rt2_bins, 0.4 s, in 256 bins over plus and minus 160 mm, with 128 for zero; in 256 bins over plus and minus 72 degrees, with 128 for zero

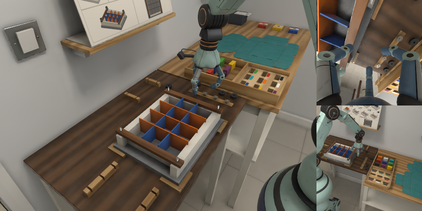R 381 -229 106, 1 4 -100, -8 -100 -5, 68, tips 0 -50 147, 34 19 141, -32 19 140. Base. Camera 115 436 554, 46 -65 -61, -82 -57 -2

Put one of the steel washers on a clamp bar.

0 120 106 116 127 128 124 188 128 139 118 119 123 125 133 125 128 128 128 128
